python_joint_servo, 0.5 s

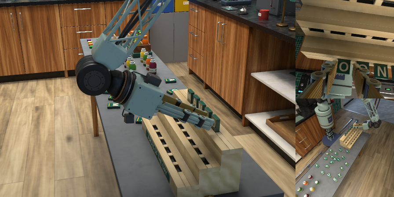R joints 2 66 74 -2 101 -1, 678 -28 179, -88 -1 -48, 0 -100 1, 40. Torso joints 226. Camera 1034 858 642, -20 -90 -39, -97 23 -2
arm.servo_j([0.027, 1.154, 1.300, -0.032, 1.761, -0.011])
arm.gripper.move(0.040)
torso.move(0.226)

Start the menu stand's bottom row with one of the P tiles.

arm.servo_j([0.081, 0.956, 1.503, -0.137, 1.500, -0.021])
